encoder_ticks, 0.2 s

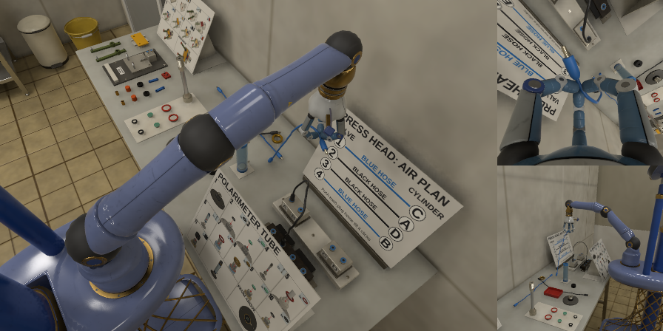R joints 24 46 39 50 -27 92 -102, 631 -76 360, 0 0 -100, -28 96 0, 5, tips 0 -10 132, 10 6 133, -10 3 132. Torso joints 595. Base. Camera 153 -407 982, 35 47 -81, 80 -60 0
2324,2568,2492,2613,1746,3090,892,5,0,-10,132,10,6,133,-10,3,132,595,0,0,2048

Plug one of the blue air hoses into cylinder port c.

2323,2570,2492,2610,1745,3092,891,0,0,-8,131,5,3,130,-7,3,130,595,-1,-8,2048
